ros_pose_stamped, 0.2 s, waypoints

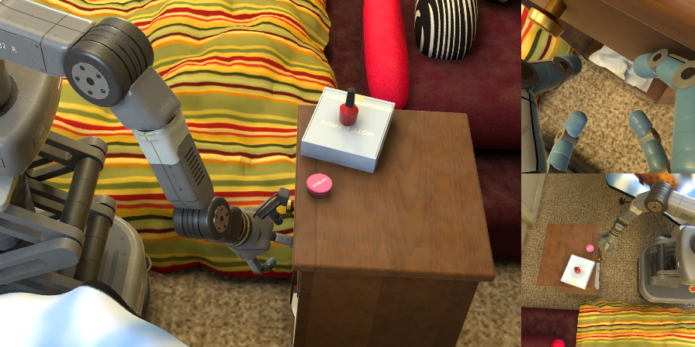R 500 -53 47, 46 45 -76, -11 -82 -56, 55, tips 0 -34 123, 33 0 123, 0 34 123, -35 0 123. Camera 499 -915 1126, -2 69 -73, 100 5 2
pose: {position: {x: 0.4998, y: -0.0535, z: 0.0473}, orientation: {x: -0.931, y: 0.121, z: -0.214, w: 0.270}}
gripper: {position: 0.0553}
thumb: {thumb_x: 0.0000, thumb_y: -0.0345, thumb_z: 0.1229}
index: {index_x: 0.0334, index_y: 0.0000, index_z: 0.1233}
middle: {middle_x: 0.0000, middle_y: 0.0342, middle_z: 0.1233}
ring: {ring_x: -0.0348, ring_y: 0.0000, ring_z: 0.1233}

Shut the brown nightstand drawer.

pose: {position: {x: 0.4997, y: -0.0535, z: 0.0472}, orientation: {x: -0.931, y: 0.120, z: -0.213, w: 0.270}}
gripper: {position: 0.0562}
thumb: {thumb_x: 0.0000, thumb_y: -0.0347, thumb_z: 0.1227}
index: {index_x: 0.0368, index_y: 0.0000, index_z: 0.1240}
middle: {middle_x: 0.0000, middle_y: 0.0339, middle_z: 0.1231}
ring: {ring_x: -0.0349, ring_y: 0.0000, ring_z: 0.1232}
